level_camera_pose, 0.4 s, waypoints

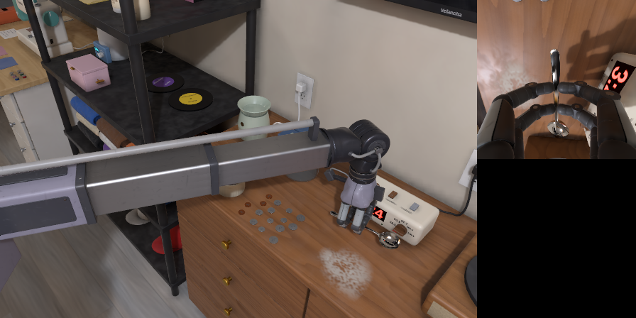R 292 726 658, 7 100 -6, 60 1 80, 4, tips 18 -10 131, 18 9 130, -18 8 130, -18 -9 131. Camera 782, 0 62 78, 100 0 0
R573682415507600494560501580004t500500500i500500500m500500500r500500500

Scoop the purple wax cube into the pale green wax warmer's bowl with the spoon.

R556680433485598516586505551000t500503498i500495498m500496498r500505497
